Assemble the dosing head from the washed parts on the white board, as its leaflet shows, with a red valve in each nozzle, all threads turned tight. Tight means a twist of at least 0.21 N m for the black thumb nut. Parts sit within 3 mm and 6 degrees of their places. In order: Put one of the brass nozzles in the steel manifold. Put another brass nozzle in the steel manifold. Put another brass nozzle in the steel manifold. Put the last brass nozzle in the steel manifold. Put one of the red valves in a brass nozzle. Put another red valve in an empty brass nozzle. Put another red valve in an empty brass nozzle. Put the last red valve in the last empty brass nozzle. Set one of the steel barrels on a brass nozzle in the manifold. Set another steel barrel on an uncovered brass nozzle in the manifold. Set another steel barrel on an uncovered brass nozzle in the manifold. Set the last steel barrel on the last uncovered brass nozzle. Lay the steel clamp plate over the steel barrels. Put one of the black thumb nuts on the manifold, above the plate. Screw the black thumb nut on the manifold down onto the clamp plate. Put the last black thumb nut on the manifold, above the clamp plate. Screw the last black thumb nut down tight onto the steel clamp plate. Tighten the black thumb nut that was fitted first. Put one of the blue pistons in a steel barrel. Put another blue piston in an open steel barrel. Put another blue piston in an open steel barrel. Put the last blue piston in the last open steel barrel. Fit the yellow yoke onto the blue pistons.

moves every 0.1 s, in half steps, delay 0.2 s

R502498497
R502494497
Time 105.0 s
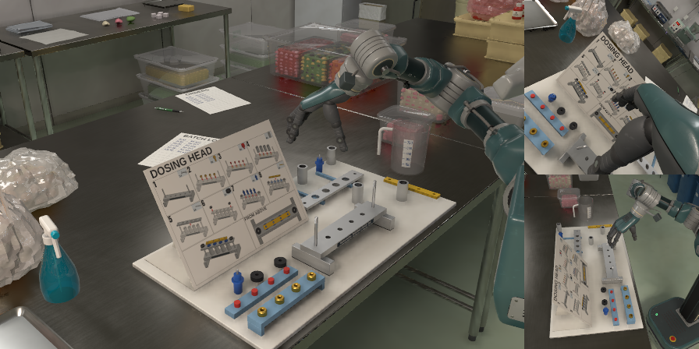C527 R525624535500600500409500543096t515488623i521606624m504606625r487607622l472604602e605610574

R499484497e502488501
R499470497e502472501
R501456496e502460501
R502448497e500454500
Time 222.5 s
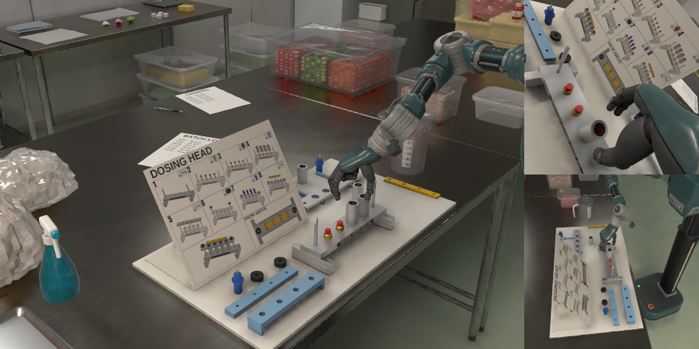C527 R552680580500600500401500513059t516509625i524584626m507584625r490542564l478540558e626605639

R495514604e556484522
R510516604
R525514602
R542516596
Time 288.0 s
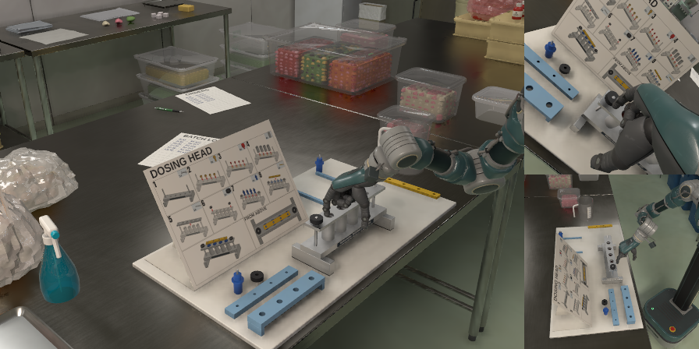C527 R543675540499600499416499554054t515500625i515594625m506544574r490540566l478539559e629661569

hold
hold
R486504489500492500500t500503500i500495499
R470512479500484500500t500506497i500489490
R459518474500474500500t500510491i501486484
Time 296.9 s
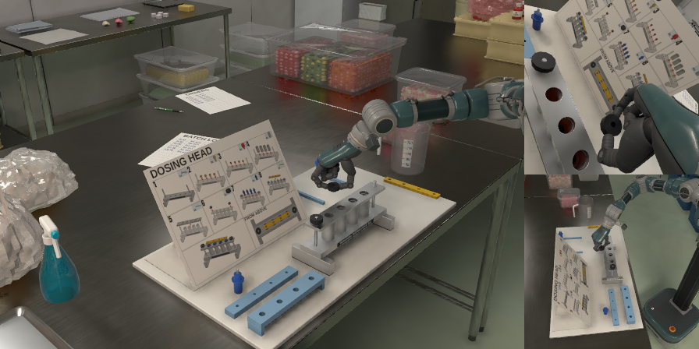C527 R542679584500600500401500515015t517526607i517566608m506545562r490542556l478542551e646623593

R540490516500522497500
R551486528500526497500
R571484536499532499500
R583482544500534500500
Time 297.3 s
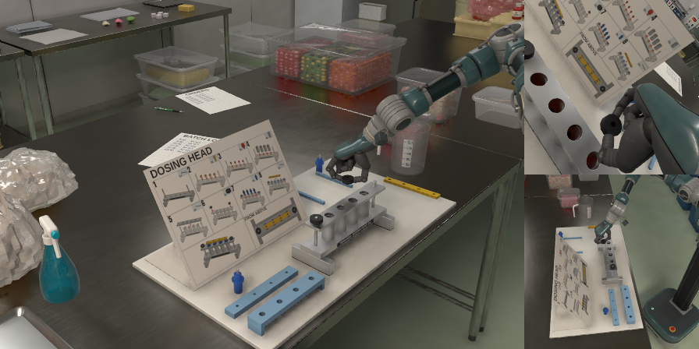C527 R551677590500600500405500533014t518526607i517566608m506545562r490542556l478542551e646591597

R580486541500532500500
R560498530499522499500
R534512517
R514516505
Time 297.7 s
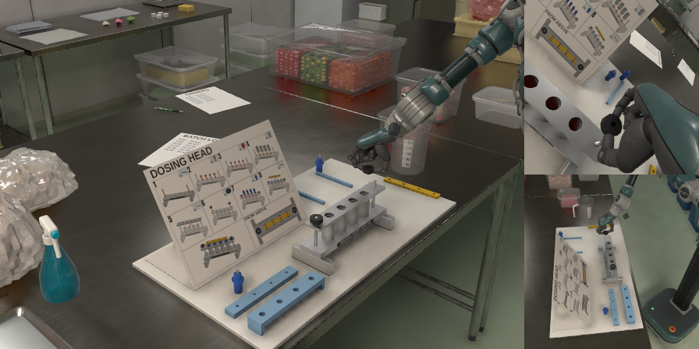C527 R566674598500600500415500552014t517526606i517566608m506545562r490542556l478542551e649572592

R504510499501500499500
R501502496
hold
hold
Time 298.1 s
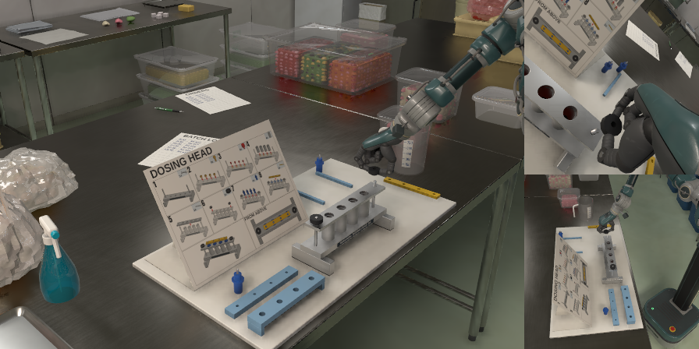C527 R569676600501600499416501554014t517526606i517566608m506545562r490542556l478542551e651571592

hold
Rt498505498i501492497r500501500
R500500497
hold
hold
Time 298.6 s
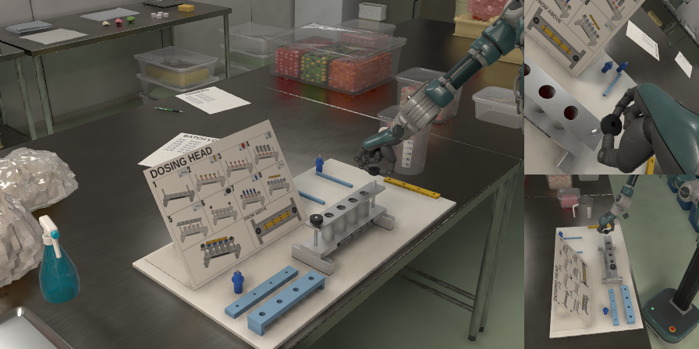C527 R569676600501600499416501554014t517526607i517566608m506545562r490542556l478542551e651571592

hold
R506504489500502503500
R507508479499502504500
R505506480
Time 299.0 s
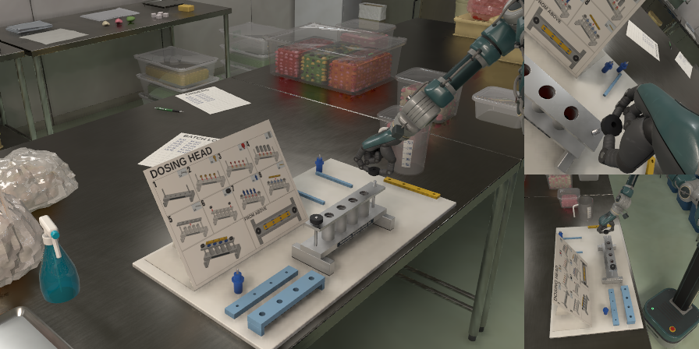C527 R569676600501600499416501554014t516526607i517566608m506545562r490543556l478542551e651572592

R503502491
hold
hold
hold
R503502497
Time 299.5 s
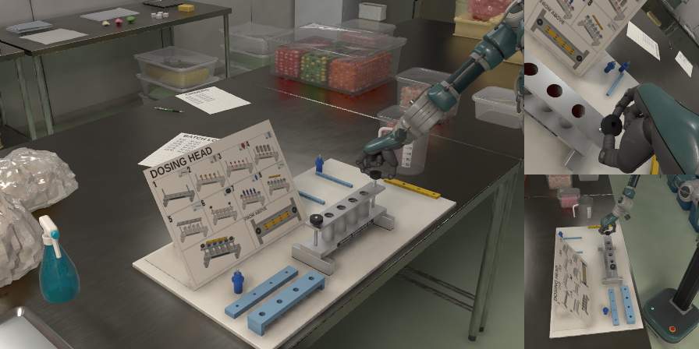C527 R570678597499600499416500555014t516526607i517566608m506545562r490543556l478542551e652574592

R503506494
R503510494
R501510496
R501510499
R501498499
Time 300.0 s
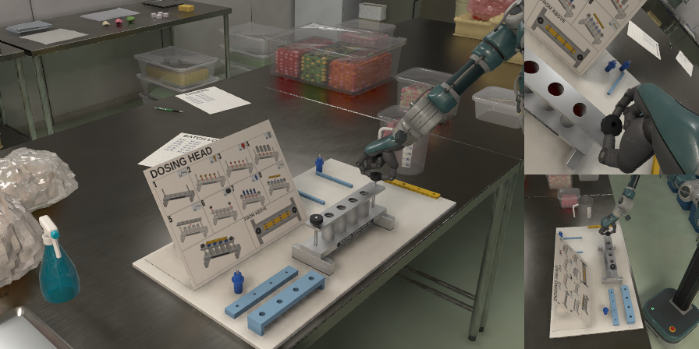C527 R570679597499600499416500555014t516526607i517566608m506545562r490543556l478542551e652575593

hold
Rt501505498i501493498
hold
hold
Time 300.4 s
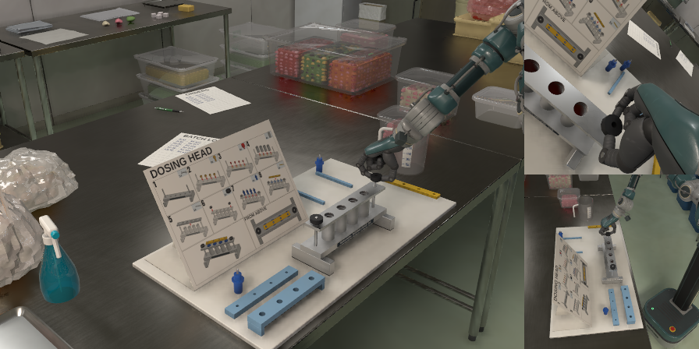C527 R570680597499600499416500555014t516526607i517566607m506545562r490543556l478542551e652575593

hold
hold
R500492497
R500486497
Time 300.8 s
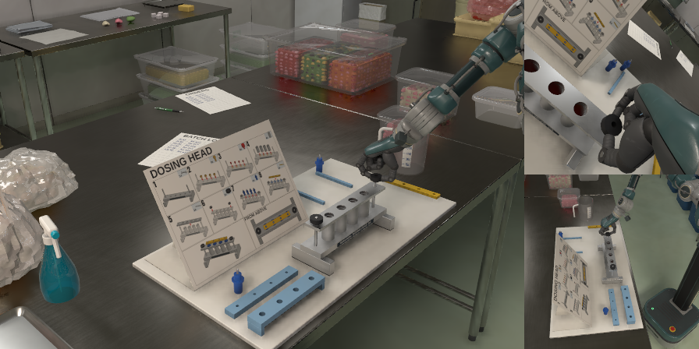C527 R570680597499600499416500555014t517526606i517566608m506545562r490543556l478542551e652575593

R500486497499498501500
hold
R501498499500500500500
hold
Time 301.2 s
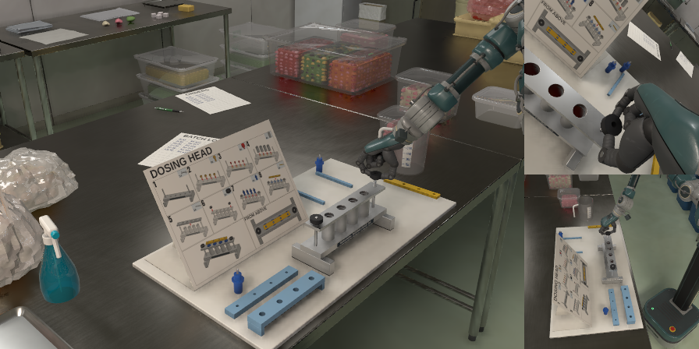C527 R570678597499600498416500554014t517526607i517566608m506545562r490543556l478542551e652574592

hold
R503500497
R503502497
R501506499
R500510500
R501512499503500500500
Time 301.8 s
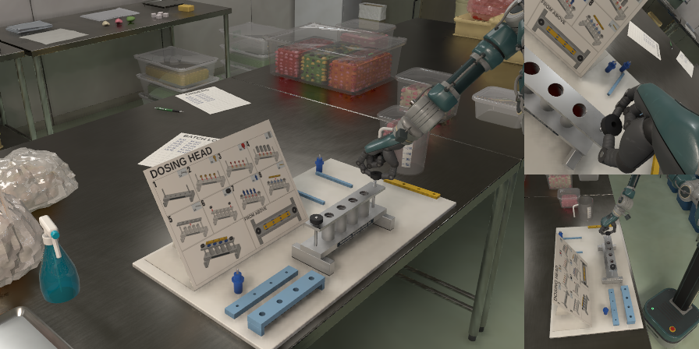C527 R570678597499600498416500554014t517526607i517566608m506545562r490543556l478542551e652574592

R503510497
R501498499500500500500
R501498499500500500500
hold
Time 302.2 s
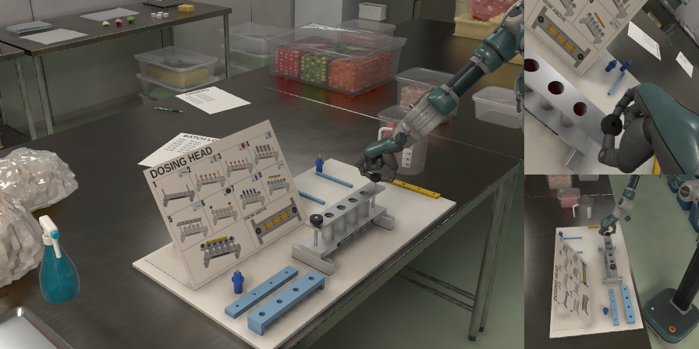C527 R570680597499600499416499554014t517527606i517566608m506545562r490543556l478542551e652576593

hold
hold
R501498496
hold
